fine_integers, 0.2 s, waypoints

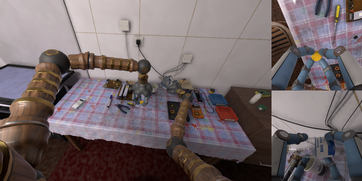R 994 -162 904, 85 52 -8, -3 -10 -99, 75, tips 0 -47 178, 47 -3 177, -4 47 178, -46 5 178. L 644 45 956, 0 0 -100, 85 52 0, 26, tips 0 22 179, 23 1 179, 1 -24 179, -23 0 178. Camera 102 12 1533, 75 11 -66, 14 -99 0
99405,-16245,90398,-15287,7902,-8236,7460,0,-4723,17771,4663,-319,17728,-369,4697,17780,-4646,466,17785,64355,4487,95618,-15334,-27400,-15,2622,0,2223,17874,2327,56,17897,52,-2359,17881,-2284,-13,17843

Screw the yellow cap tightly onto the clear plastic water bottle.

95409,-15518,91958,-14406,8819,-7024,5999,0,-3548,17371,3124,-24,17236,2,2759,17152,-2697,1,17152,66569,2144,99290,-13268,-28471,-17,1198,0,1404,17515,1195,68,17369,65,-1063,17276,-1189,-1,17319
